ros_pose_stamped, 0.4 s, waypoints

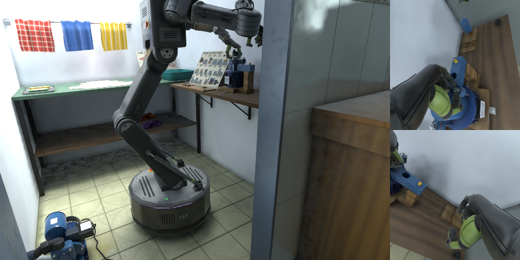R 473 -184 1036, 0 0 -100, 99 13 0, 23, tips 17 21 106, 17 73 107, 6 44 74, -10 40 66, -21 39 60. L 496 70 968, 0 1 -100, -68 73 1, 9, tips 18 -30 106, 18 -65 108, 6 -43 74, -10 -40 66, -21 -39 59. Base. Camera -329 -1296 1027, 35 88 -32, 93 -38 -3
right_pose: {position: {x: 0.4729, y: -0.1843, z: 1.0359}, orientation: {x: 0.658, y: 0.753, z: 0.001, w: 0.002}}
right_gripper: {position: 0.0230}
right_thumb: {thumb_x: 0.0168, thumb_y: 0.0205, thumb_z: 0.1062}
right_index: {index_x: 0.0169, index_y: 0.0732, index_z: 0.1073}
right_middle: {middle_x: 0.0062, middle_y: 0.0438, middle_z: 0.0743}
right_ring: {ring_x: -0.0096, ring_y: 0.0399, ring_z: 0.0659}
right_little: {little_x: -0.0208, little_y: 0.0392, little_z: 0.0599}
left_pose: {position: {x: 0.4959, y: 0.0697, z: 0.9680}, orientation: {x: -0.367, y: 0.930, z: 0.004, w: 0.002}}
left_gripper: {position: 0.0091}
left_thumb: {thumb_x: 0.0176, thumb_y: -0.0298, thumb_z: 0.1065}
left_index: {index_x: 0.0176, index_y: -0.0648, index_z: 0.1076}
left_middle: {middle_x: 0.0065, middle_y: -0.0430, middle_z: 0.0743}
left_ring: {ring_x: -0.0097, ring_y: -0.0401, ring_z: 0.0656}
left_little: {little_x: -0.0213, little_y: -0.0390, little_z: 0.0593}
base: {forward: 0.0000, left: 0.0000, turn_left: 0.000}

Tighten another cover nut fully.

right_pose: {position: {x: 0.4731, y: -0.1844, z: 1.0356}, orientation: {x: 0.658, y: 0.753, z: 0.000, w: 0.002}}
right_gripper: {position: 0.0236}
right_index: {index_x: 0.0166, index_y: 0.0740, index_z: 0.1076}
right_middle: {middle_x: 0.0062, middle_y: 0.0439, middle_z: 0.0744}
right_ring: {ring_x: -0.0097, ring_y: 0.0399, ring_z: 0.0656}
right_little: {little_x: -0.0206, little_y: 0.0392, little_z: 0.0599}
left_pose: {position: {x: 0.4960, y: 0.0693, z: 0.9626}, orientation: {x: -0.368, y: 0.930, z: 0.004, w: 0.002}}
left_gripper: {position: 0.0048}
left_thumb: {thumb_x: 0.0176, thumb_y: -0.0310, thumb_z: 0.1066}
left_index: {index_x: 0.0178, index_y: -0.0617, index_z: 0.1078}
left_middle: {middle_x: 0.0065, middle_y: -0.0431, middle_z: 0.0744}
left_ring: {ring_x: -0.0098, ring_y: -0.0396, ring_z: 0.0650}
left_little: {little_x: -0.0211, little_y: -0.0389, little_z: 0.0593}
base: {forward: -0.0001, left: 0.0001, turn_left: 0.000}
